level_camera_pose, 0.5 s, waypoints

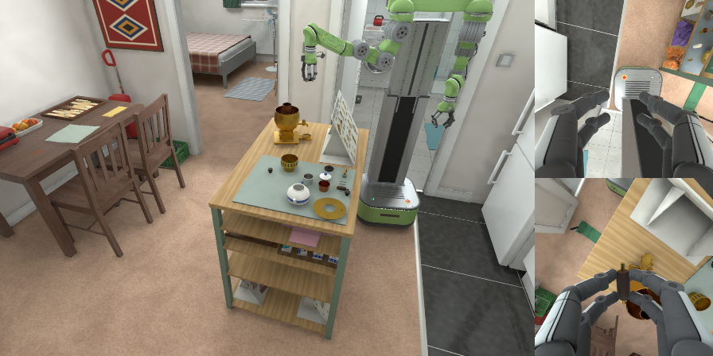R 233 597 1826, 0 100 0, 32 0 -95, 13, tips 18 -15 146, 18 14 146, -18 14 146, -18 -15 146. L 1034 855 1720, 0 100 0, -99 0 14, 40, tips 18 28 146, 18 -28 146, -18 -28 146, -18 28 146. Base. Camera 1794, -1 58 81, 100 2 0
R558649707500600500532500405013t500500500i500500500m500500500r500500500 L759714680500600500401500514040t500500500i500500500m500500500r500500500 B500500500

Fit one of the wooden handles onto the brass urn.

R558649707500600500532500405000t500508497i501488495m501489496r501514495 L758714680500600500401500514040 B500499500
